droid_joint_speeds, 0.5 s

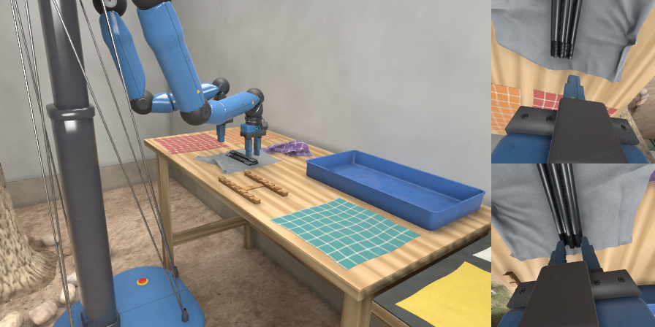R joints -20 18 79 0 -98 -74, 517 -53 46, -1 0 -100, 100 8 -1, 32. L joints -14 7 98 0 -106 -73, 468 122 71, 0 1 -100, -100 -7 0, 0. Torso joints 735. Base. Camera -263 -1201 478, 52 79 -32, 84 -54 1

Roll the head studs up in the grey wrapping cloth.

[0.03, 0.05, 0.00, 0.00, -0.05, -0.03, 0.66, 0.00, 0.00, 0.00, 0.00, 0.00, 0.00, 1.00, 0.000, 0.000, 0.000, 0.000]
